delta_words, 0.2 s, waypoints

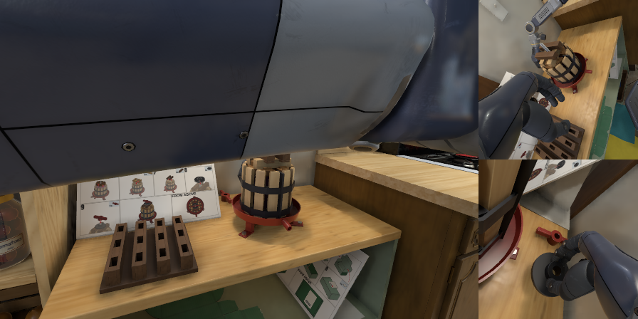R 59 315 896, 0 100 0, -99 0 -13, 26, tips 15 25 124, 24 66 125, 6 67 125, -10 40 59, -21 40 54. L -16 41 401, 0 100 0, -39 0 -92, 32, tips 15 -24 124, 24 -70 125, 6 -70 125, -10 -40 66, -21 -39 59. Base. Camera 383, 1 23 97, 100 -4 0

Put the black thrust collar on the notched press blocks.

R right 2 up 49 near 15 tipaway 0 close 15t501521494i499489497m500489496r500501499l500501498 L near 1 close 1t500500500i500501500m500500500r500500499l500500500
